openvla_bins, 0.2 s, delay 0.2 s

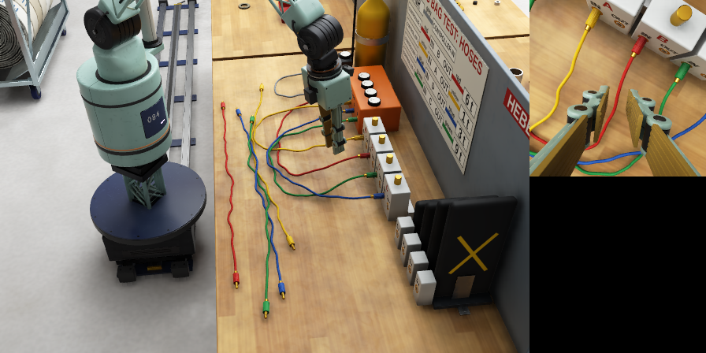R 197 -97 1628, 18 72 67, 44 55 -71, 28. Base. Camera 1895, -4 -76 -65

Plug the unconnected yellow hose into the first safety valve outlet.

113 108 155 128 114 116 40 128 128 128
